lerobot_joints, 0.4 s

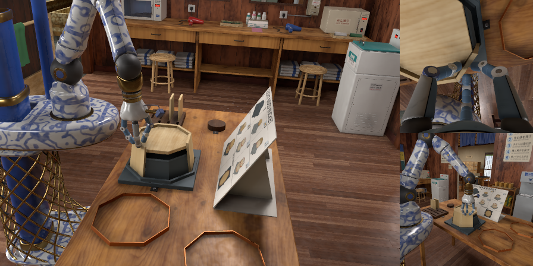R joints 11 19 -39 122 25 44 77, 338 -254 136, 8 4 -100, -81 -58 -9, 20, tips 0 -18 147, 16 9 146, -15 9 147. Torso joints 506. Base. Camera 451 -1262 684, 8 89 -45, 100 -6 5
{"j1.pos": 11.3, "j2.pos": 19.2, "j3.pos": -39.4, "j4.pos": 122.3, "j5.pos": 25.1, "j6.pos": 44.2, "j7.pos": 76.9, "grip.pos": 14, "thumb_x.pos": 0.0, "thumb_y.pos": -18.5, "thumb_z.pos": 146.5, "index_x.pos": 15.5, "index_y.pos": 9.1, "index_z.pos": 146.3, "middle_x.pos": -15.2, "middle_y.pos": 9.2, "middle_z.pos": 146.6, "t1.pos": 506.1, "forward.pos": 0.0, "left.pos": 0.0, "turn_left.pos": 0.0}

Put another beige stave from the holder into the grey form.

{"j1.pos": 4.5, "j2.pos": 13.1, "j3.pos": -37.6, "j4.pos": 124.9, "j5.pos": 17.9, "j6.pos": 45.5, "j7.pos": 75.9, "grip.pos": 17, "thumb_x.pos": 0.0, "thumb_y.pos": -18.8, "thumb_z.pos": 146.5, "index_x.pos": 17.5, "index_y.pos": 10.1, "index_z.pos": 146.3, "middle_x.pos": -17.4, "middle_y.pos": 10.3, "middle_z.pos": 146.6, "t1.pos": 506.0, "forward.pos": -0.1, "left.pos": 0.0, "turn_left.pos": 0.0}
